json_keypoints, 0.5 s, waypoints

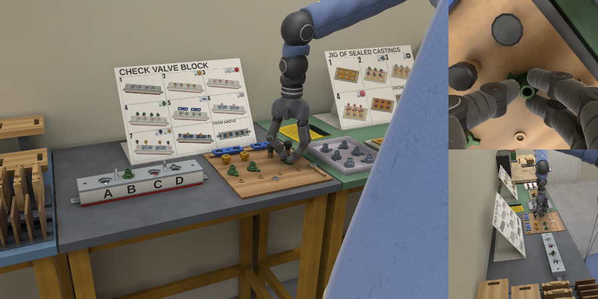R 583 -333 38, 0 -1 -100, -93 -36 0, 6, tips 0 -15 176, 15 13 178, -15 14 178. Camera -52 579 520, 65 -65 -39, -71 -70 0
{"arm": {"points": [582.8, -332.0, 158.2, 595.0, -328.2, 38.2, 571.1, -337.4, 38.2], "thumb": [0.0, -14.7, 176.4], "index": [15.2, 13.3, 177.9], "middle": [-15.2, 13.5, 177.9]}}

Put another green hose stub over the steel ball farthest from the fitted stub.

{"arm": {"points": [584.4, -329.9, 173.4, 593.4, -327.2, 53.4, 574.6, -334.1, 53.5], "thumb": [0.0, -9.4, 174.9], "index": [15.2, 11.5, 177.5], "middle": [-15.2, 10.8, 176.8]}}
